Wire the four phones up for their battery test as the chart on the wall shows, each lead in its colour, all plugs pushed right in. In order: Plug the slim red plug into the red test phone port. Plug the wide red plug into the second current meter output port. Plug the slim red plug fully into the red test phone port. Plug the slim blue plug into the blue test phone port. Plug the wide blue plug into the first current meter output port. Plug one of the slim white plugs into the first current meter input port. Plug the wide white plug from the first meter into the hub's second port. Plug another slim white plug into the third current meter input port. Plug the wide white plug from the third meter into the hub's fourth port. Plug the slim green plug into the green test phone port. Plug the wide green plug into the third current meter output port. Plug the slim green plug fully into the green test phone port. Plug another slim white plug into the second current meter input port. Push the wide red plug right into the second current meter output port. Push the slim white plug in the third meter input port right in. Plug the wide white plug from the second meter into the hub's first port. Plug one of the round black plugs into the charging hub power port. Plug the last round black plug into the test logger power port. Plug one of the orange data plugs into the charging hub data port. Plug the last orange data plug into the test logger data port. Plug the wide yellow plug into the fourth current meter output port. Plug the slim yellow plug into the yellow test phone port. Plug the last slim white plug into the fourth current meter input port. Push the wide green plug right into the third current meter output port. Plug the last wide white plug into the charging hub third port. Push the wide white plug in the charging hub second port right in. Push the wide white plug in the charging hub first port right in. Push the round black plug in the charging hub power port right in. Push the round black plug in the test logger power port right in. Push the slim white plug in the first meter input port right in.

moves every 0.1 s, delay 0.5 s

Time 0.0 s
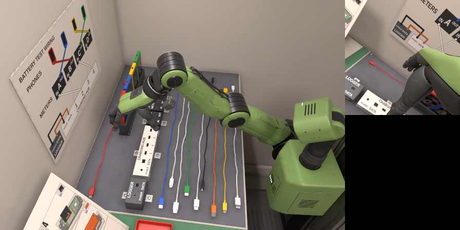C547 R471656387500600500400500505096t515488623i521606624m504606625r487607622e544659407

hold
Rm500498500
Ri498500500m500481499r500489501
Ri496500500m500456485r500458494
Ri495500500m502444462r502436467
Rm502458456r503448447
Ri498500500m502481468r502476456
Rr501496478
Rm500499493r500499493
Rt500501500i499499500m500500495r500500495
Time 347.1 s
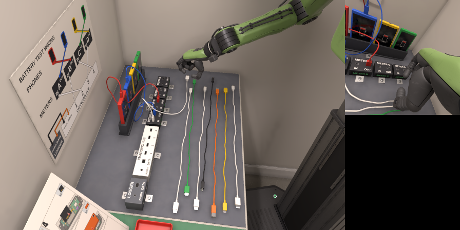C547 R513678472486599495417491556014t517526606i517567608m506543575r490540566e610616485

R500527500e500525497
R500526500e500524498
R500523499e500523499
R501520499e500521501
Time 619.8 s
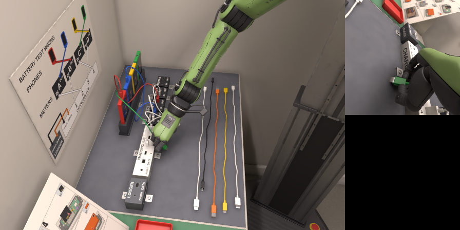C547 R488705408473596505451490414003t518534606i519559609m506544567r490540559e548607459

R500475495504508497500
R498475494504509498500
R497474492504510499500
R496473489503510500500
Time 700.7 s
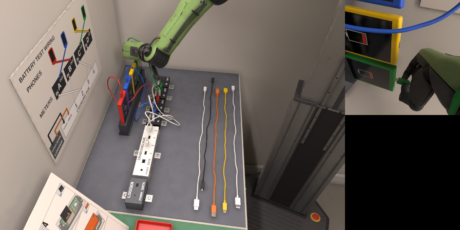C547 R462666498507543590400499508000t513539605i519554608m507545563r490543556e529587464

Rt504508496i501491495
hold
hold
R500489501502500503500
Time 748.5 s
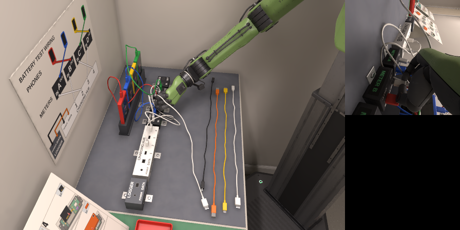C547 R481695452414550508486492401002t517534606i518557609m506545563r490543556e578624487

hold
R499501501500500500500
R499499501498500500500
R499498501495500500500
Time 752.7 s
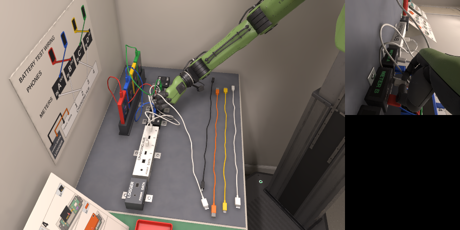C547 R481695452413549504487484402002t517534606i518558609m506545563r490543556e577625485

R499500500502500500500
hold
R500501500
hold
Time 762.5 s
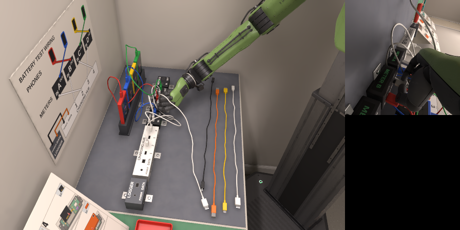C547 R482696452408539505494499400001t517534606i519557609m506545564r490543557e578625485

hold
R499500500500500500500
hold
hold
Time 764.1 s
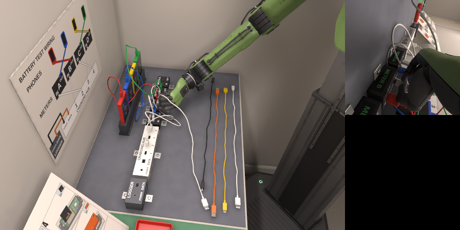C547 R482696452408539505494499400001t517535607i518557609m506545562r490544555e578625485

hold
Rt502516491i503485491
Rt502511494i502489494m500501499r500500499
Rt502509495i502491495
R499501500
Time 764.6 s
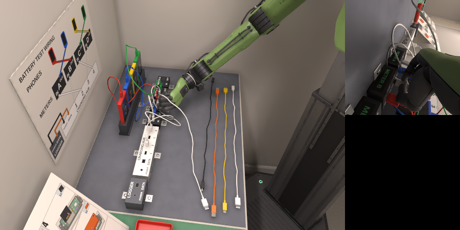C547 R482696452408539505494499400001t517535607i518557609m506545562r490544555e578625485

R499502499
Rt502510495i502490494
R501502500t502512494i502489493
R500503502t502513493i502487492
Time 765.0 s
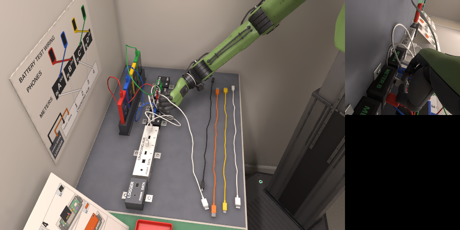C547 R482696452408539505494499400001t517535607i518557609m506545563r490544556e578625485

Rt502515492i501486491
R499503502t503516491i501484490
R499503501500500500500t503517490i502483489
hold
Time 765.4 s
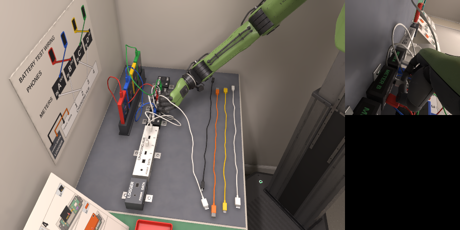C547 R482696452408538505494499400002t517535606i519557609m506546562r490544555e578626485

R499503501501500500500
R499503502t504517490
hold
hold
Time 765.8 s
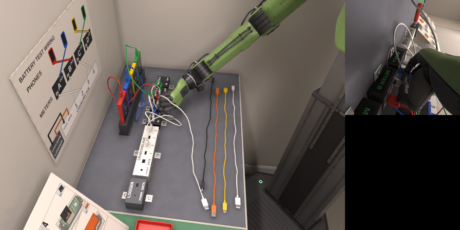C547 R482696452408538505494499400001t516535607i520557609m506546562r490544555e578626485

R498503502
R498503503500501500500
R498503503
R498504503
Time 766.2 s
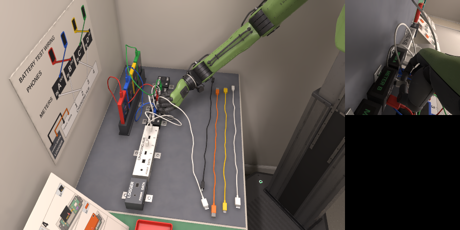C547 R482696451408538505494499400001t515535606i520557609m506546562r490544555e578626484

hold
R499504503501500500500
R500505503
R500505504
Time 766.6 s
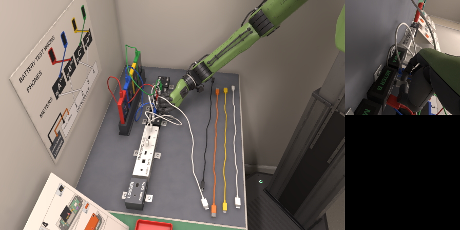C547 R482696451407537505494499400001t515535606i520557609m506546562r490544555e578626484

hold
hold
hold
hold
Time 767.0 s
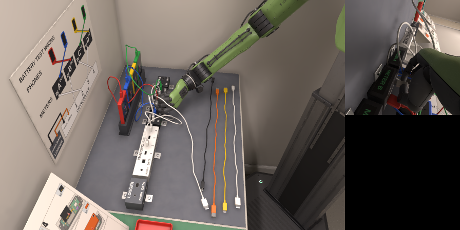C547 R481697451407537506493499400001t515535606i520557609m506546562r490544555e578627483

R501504504t505520488i503480486
Rt506521487i504479485
hold
R501504505
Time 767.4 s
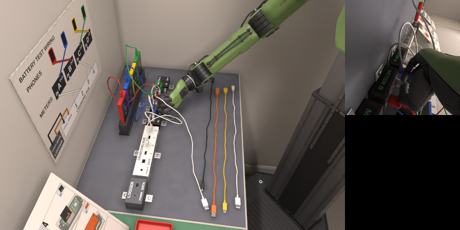C547 R481697451407537506493499400001t514535606i520557609m506546562r490544555e578627483

Ri505479484
R501505504
hold
R501506504
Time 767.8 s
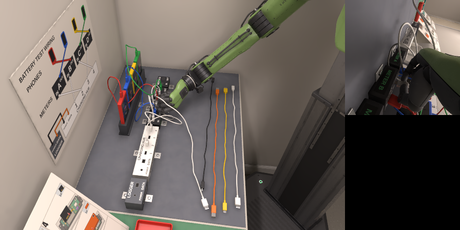C547 R482697451407537506493499400001t514535606i518558609m506546562r490544555e578627483

R500506504501501499500
hold
hold
hold
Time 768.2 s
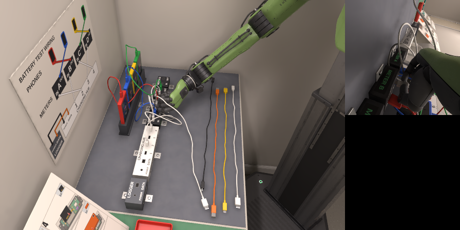C547 R482697451407536506493499400001t514535606i518558610m506546562r490544555e578627483

R500504504
R499502503t506517490i504483488m500499502r500499502
R498500503t505507496i502493494m500498507r500499505
R497499502500500499500t504498501i500503498m500496509r500497509
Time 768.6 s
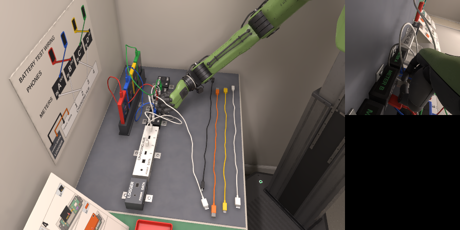C547 R482697451407536506493499400001t514535606i518558610m506546562r490544555e578627483

R498497502499500498500t503496501i500505498m500499508r500499507
R499495501499500497500t502495501i499505499m500500506r500499505
R499493500499500497500t501495501i499504500r500499503
R498491499498500497500t500496500i499503500
R497491499498500497500
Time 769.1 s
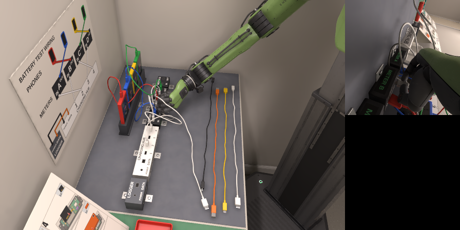C547 R481697452407537506493499400001t515535606i518558609m506544565r490543557e578627483

R497492500499500497500t499498500i500500501
Rt499499500i500498500
Rt499500500i500498500
R500499500500500500500
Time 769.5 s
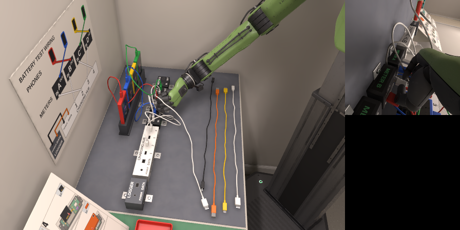C547 R481696452409541506492498400006t519532606i518563607m506543574r490541565e578625485

Rt499501500
hold
Rt499502500
hold
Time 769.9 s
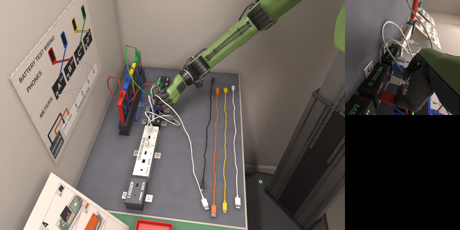C547 R480693452411544506492496400009t518529606i518564608m506543574r490540566e577623488

R500499499
R499499499
R499499499
R499499499t500501500
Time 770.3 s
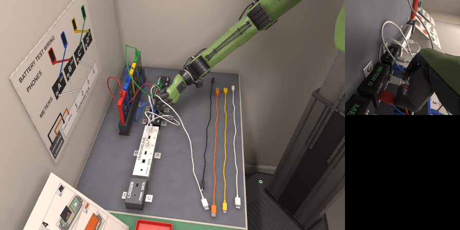C547 R480693452411545506492496400008t518530606i518563608m506543574r490540566e577623488

hold
hold
hold
Rt500505500i501495501
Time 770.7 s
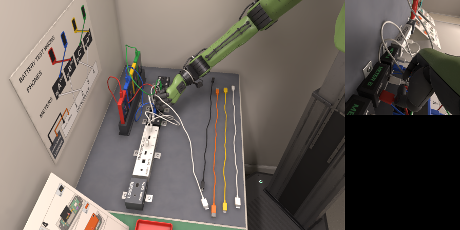C547 R480693452411544506492496400007t517531607i518563608m506543574r490540566e577623488

Rt500504500i501495500
Rt500504500i501495500
Ri501495500
Ri500495500
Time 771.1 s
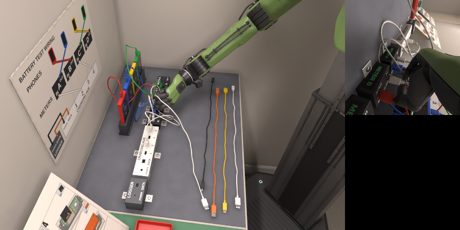C547 R480693452411544506491496400006t518532607i518563608m506543574r490540566e577623488

Rt500502500i500495500
Rt500499499i500499499
Rt500504497i501495497m500500499r500501499
Rt501509495i502492495m500500497r500500497
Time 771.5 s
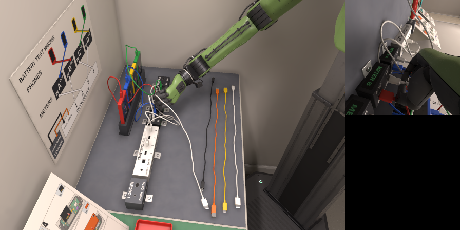C547 R480693452411544506492496400001t518535607i519558608m506543574r490540566e577623488

Rt501512494i502489494
Rm500500497r500500497
Rt501511494i501490494m500500497r500500497
Rt501508496i501493496m500500497
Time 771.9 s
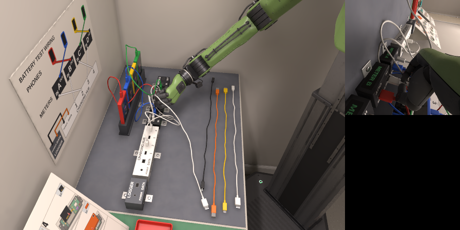C547 R480692452411544506492496400000t518535607i519554609m506543574r490540566e577623488

Rt501506497i501494497m500500497r500500497
Rm500500497r500501497
R500500499m500500497
R501500499m500500497r500501497
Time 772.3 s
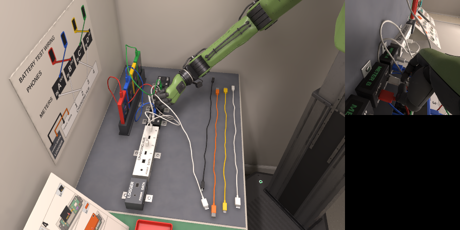C547 R480692452411544506492496400000t517535607i519553608m506543571r490540563e577623488

Rm500500497r500501498
R502501499
R503502500t501508496m500501499r500501499
R503503500i501493496m500502499r500501499
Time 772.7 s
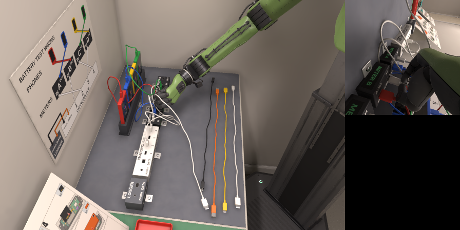C547 R480692452411544506492497400000t517535607i519553608m506543567r490540559e577623488

R502504501t501509495
Rt502510495i502491495
R501505502t502512494i502490494
R502506502t502513493i502489493
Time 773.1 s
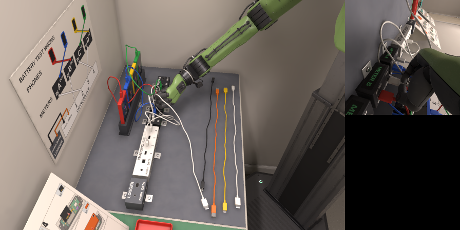C547 R480692451411544506492497400000t517535607i519553608m507543564r490542557e577623488

R502507502
R502507503
hold
hold
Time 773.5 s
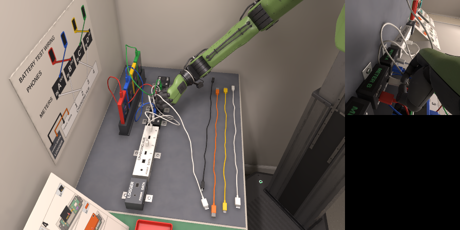C547 R481693451410544505492496400000t517535607i519553608m507545563r490543556e577623488

R501507505
R501507506
R501508507
R501508508
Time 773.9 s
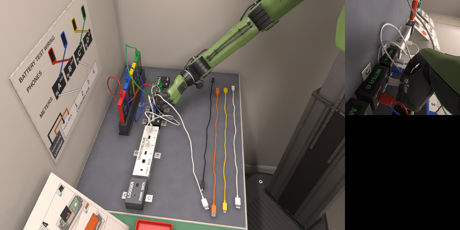C547 R481692451410543505492496400000t517535607i520553609m507545563r490543556e578623488

R502508508
R502509508
R502510507501501499500
hold
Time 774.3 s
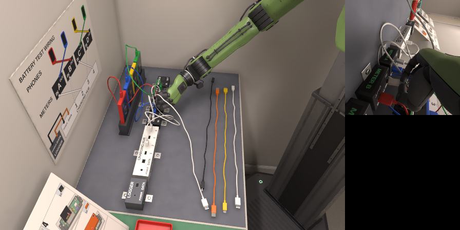C547 R481692451410543505492496400000t517535607i520553609m507545563r490543556e577623488

R502511507
R501508506501501499500
R502508506
hold
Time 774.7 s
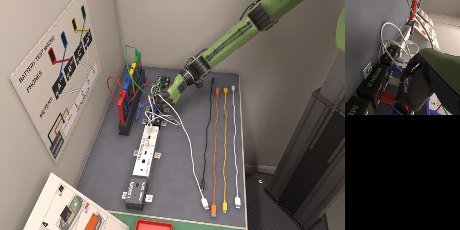C547 R481692452410543505492495400000t518536607i520554608m507545563r490543556e577623488

hold
R501505505t501509495i501490494m500500501r500500501
R500503503t500504497i500496497m500499505r500499504
R500500502501500499500t500498499i499504499m500499506r500500507
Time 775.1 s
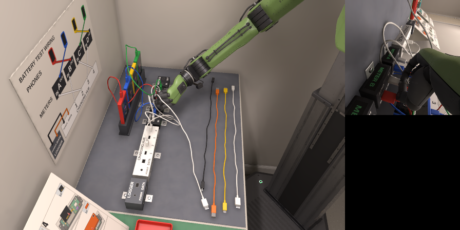C547 R481693452410543505492495400000t518538606i520553608m507545563r490543556e577624487

R501498501t500496500i499507500m500499505r500498509
R503497500500499499500t500495501i499507500m500500503
R506496499500498499500m500500502
R510497500500498499500m500500502
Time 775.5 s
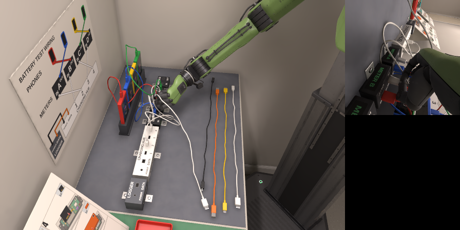C547 R481693452410544506492496400000t518538606i520553608m507545563r490543556e577623487

R512499503500497499500i500499500m500500502
R510500508500497499500i500499500m500500502
R506500514500498499500m500500502
R502500518500499499500m500500502
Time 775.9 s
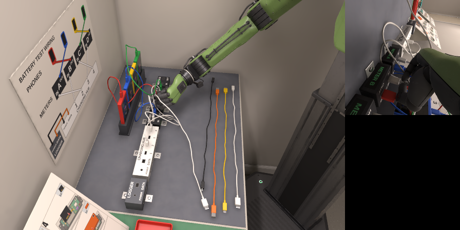C547 R481693452411545505492496400002t517535606i518559608m507544569r490541565e578622489

R500501517
R500501510t500501500m500500502
R500500504500500500500
hold
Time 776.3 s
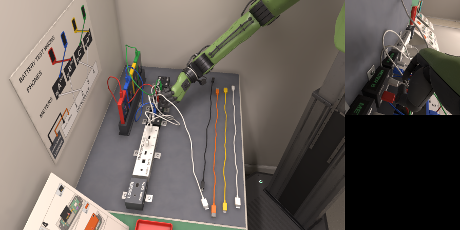C547 R485692454411546502496497400004t517533606i518560608m507544571r490540566e579620492

hold
R497500498500501501500
R494500498
R492501499500502501500
